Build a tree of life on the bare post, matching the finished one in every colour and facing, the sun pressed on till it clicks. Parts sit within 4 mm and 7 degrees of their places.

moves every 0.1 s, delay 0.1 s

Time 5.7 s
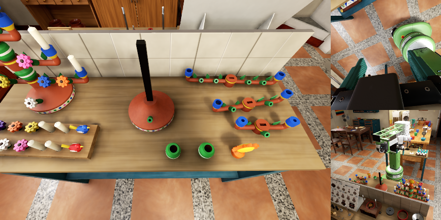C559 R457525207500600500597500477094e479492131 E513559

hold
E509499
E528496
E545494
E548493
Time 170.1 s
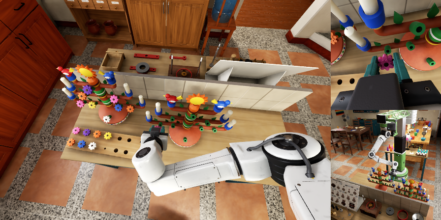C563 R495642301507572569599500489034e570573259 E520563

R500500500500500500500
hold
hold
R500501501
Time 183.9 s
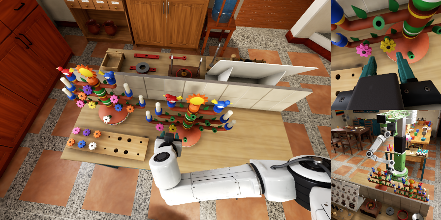C563 R506643293509579561599500485046e582578247 E520563

R483511473484499502500e491508499
R484510476487499502500e492507499
R488507482491499502500
R493504489494500501500
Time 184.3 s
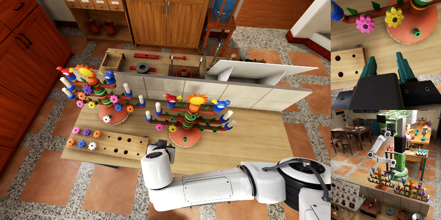C563 R499647282507590543599499486046e579581247 E520563

R497502496
hold
hold
hold
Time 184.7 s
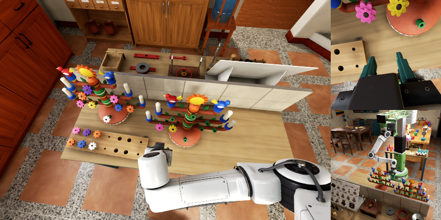C563 R497648279506592538599500486046e577582246 E520563

B500502500
B500507500
B500515500
B500523500
B500530500
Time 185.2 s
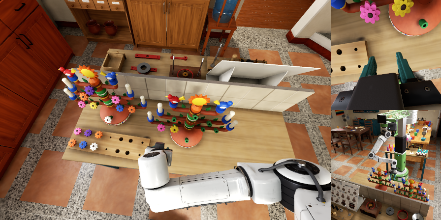C563 R497648279506592538599500486046e577582246 E520563

B500536500
B500542500
B500547500
B501551500
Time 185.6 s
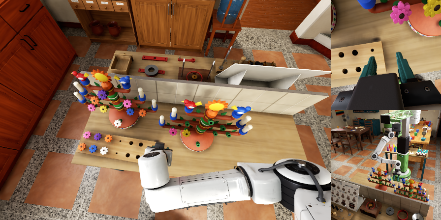C563 R497648279506592538599500486046e577582246 E520563

B501554500
B500556500
B500557500
B500556500
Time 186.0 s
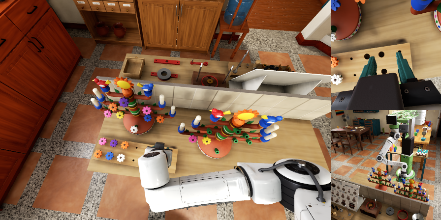C563 R497648279506592538599500486046e577582246 E520563

B500555500
B500553500
B500550500
B500545500
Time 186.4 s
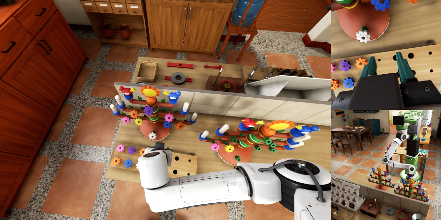C563 R497648279506592538599499486046e577582246 E520563

B500539500
B500534501
B501528500
B501520500
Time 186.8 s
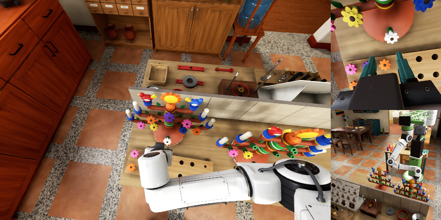C563 R497648279506592538599499486046e577582246 E520563

B500512500
hold
hold
hold
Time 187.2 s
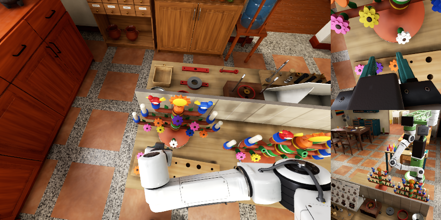C563 R497648279506592538599499486046e577582246 E520563

E491501
E467503
E437505
E415507
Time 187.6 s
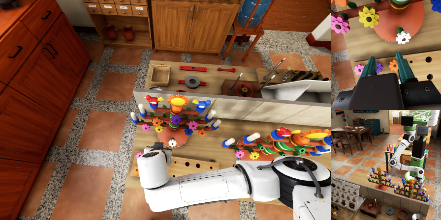C563 R495648279504592538600500490046e577582250 E518563

E412508
E431506
hold
hold
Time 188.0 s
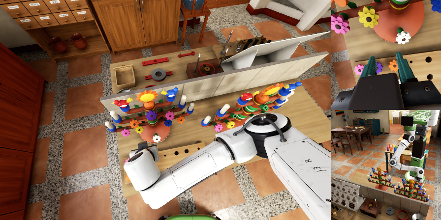C565 R480648275491592537597500525046e567582275 E498565

hold
hold
hold
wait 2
R499501494498499499500
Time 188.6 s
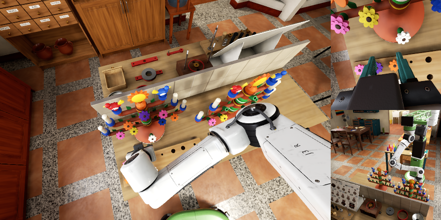C565 R478648273489592537595500531046e564582279 E494565

R499502486495499498500
R498504478491500497500
R498505473488501496500
R497505471486502496500e492508493
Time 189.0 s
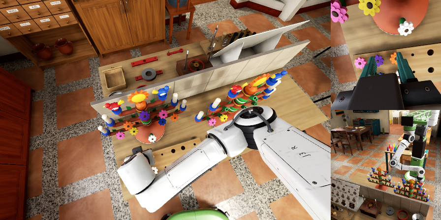C565 R477649267491596528595499531046e563583278 E494565

R498505471485503496500e492508493
R498506470486503496500e492509491
R497507469487501496500
R497507473490500497500
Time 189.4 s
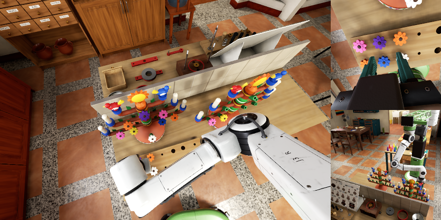C565 R476652255498600508596500528046e559587274 E494565

R498506481494499498500
R499503491497499499500
R500501497
hold
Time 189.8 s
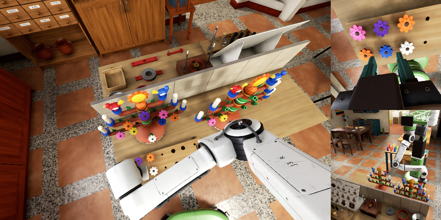C565 R475654248501600500596499529046e557590271 E494565

hold
hold
R500506501
R500513501500501501500
R500518501
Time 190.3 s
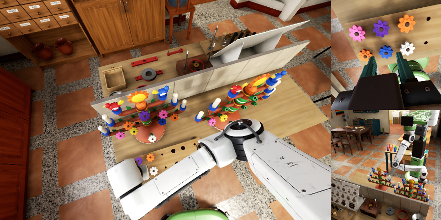C565 R475655248500600500596500529046e557590271 E494565

R500518500
R500517500e498501499
R500515500
R501512500
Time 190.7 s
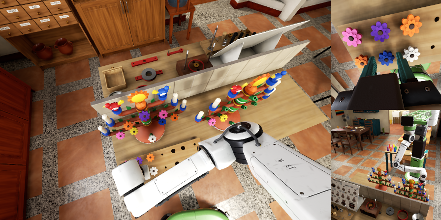C565 R475663248500600500596500528046e557591269 E494565

R500509500
R500505500
hold
hold
